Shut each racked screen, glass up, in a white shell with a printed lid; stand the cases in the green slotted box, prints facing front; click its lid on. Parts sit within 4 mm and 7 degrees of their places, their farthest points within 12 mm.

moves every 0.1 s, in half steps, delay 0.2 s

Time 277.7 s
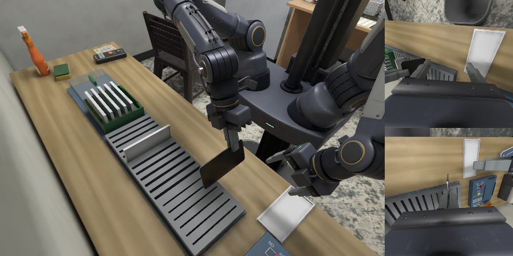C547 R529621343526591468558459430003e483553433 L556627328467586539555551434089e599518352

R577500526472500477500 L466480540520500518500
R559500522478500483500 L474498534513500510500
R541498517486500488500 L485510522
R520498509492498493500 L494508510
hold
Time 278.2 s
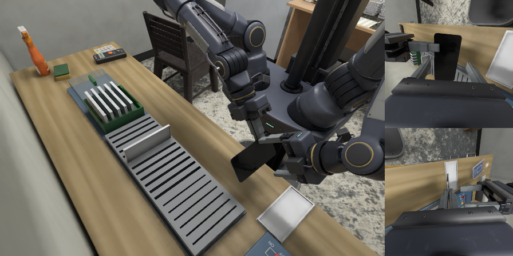C547 R549621350543574447547432443003e481552441 L549619337455571554546570446089e601519350

R502500501500500500500
R500498500
L501500503
L499506511
L496512519
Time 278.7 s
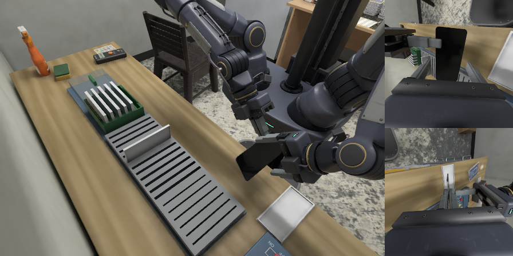C547 R552621351545571446545429446003e481552441 L548621338455571554546571446089e600519350

L494516519
L491514516497500501500
L493510512
L496504507500500500478
hold
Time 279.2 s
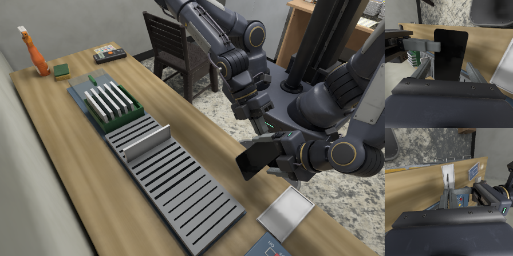C547 R552621351545571446545429446003e481552441 L546624341455571554546570446089e599520350

hold
hold
hold
hold
hold
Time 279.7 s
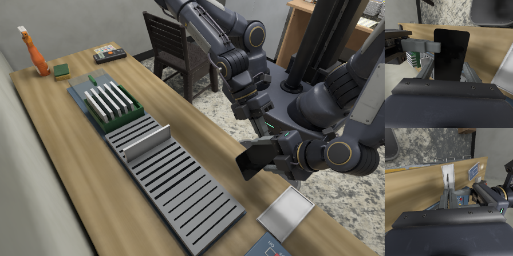C547 R552621351545571446545429446003e481552441 L546624341455571554546570446072e598520349

L502500501499500502494
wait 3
R501498503
hold
hold
R501498503500500500513
hold
hold
L501498503
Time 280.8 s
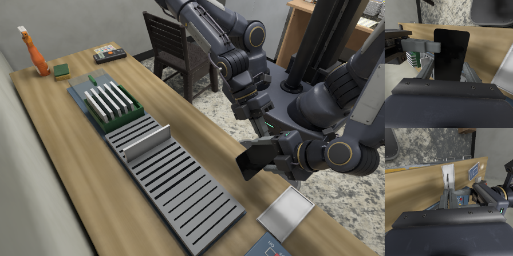C547 R552621351545571446545429446003e481552441 L546624341454571554545571446072e598520349

R499494506 L504502500
R493486512e489510519 L509512492498500496500
R477480519500490504500 L518526480492500491500
R456476525501474514500 L528538467481500485500e476506502
R437482526503454527500 L532546461472500480500
